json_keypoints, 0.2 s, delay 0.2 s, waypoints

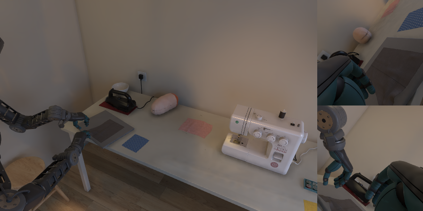R 441 -165 884, 43 52 -74, 48 56 68, 28, tips 15 26 124, 21 68 125, 4 68 125, -13 68 122. L 501 48 824, 21 21 -96, -98 8 -19, 27, tips 15 -26 124, 21 -68 125, 4 -68 125, -12 -68 121. Base. Camera 233 -1182 1735, 49 68 -54, 82 -58 0
{"right": {"points": [388.9, -227.3, 972.9, 429.6, -178.7, 868.2, 452.3, -151.7, 900.5], "thumb": [15.3, 25.5, 124.3], "index": [21.2, 68.5, 124.8], "middle": [3.8, 68.3, 124.9], "ring": [-12.7, 68.3, 121.5]}, "left": {"points": [476.2, 23.6, 939.0, 477.8, 50.3, 819.7, 524.2, 46.4, 828.8], "thumb": [15.1, -25.5, 124.0], "index": [20.9, -68.1, 125.3], "middle": [4.0, -67.9, 125.2], "ring": [-12.3, -68.0, 121.3]}, "base": [0.0, 0.0, 0.000]}

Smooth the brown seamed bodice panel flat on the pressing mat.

{"right": {"points": [388.8, -226.6, 973.3, 429.2, -178.4, 868.3, 452.7, -151.6, 900.7], "thumb": [15.3, 25.3, 124.4], "index": [21.5, 68.6, 125.4], "middle": [3.6, 68.3, 124.8], "ring": [-12.7, 68.4, 121.5]}, "left": {"points": [479.7, 32.0, 908.9, 480.2, 58.8, 789.5, 527.4, 55.1, 798.6], "thumb": [15.4, -25.4, 123.6], "index": [20.9, -68.6, 125.0], "ring": [-12.6, -67.9, 122.0]}, "base": [0.0, -0.3, 0.000]}
